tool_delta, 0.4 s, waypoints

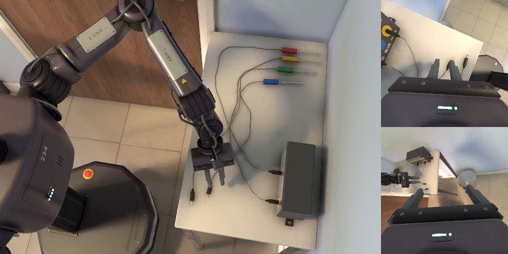R -187 908 -49, 63 73 27, -4 37 -93, 110. L -8 1150 286, 8 86 -51, -99 0 -15, 25. Base. Camera 1220, -7 93 37, 100 7 0

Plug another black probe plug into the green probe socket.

R500500500500500500500 L487516503484499525500 B500500500
